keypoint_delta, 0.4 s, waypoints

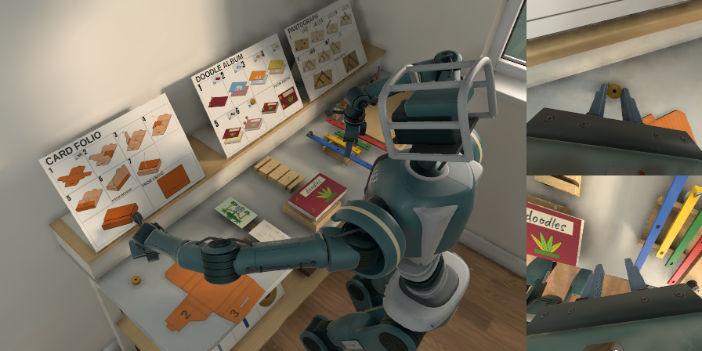R 298 1019 1195, -1 100 0, 20 0 98, 38. L -335 1140 848, -15 89 43, 95 1 33, 25. Base. Camera 1156, 0 69 72, 100 -1 0

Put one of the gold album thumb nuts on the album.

R500500500500499499500500499 L501477500476500492522500508 B500500500
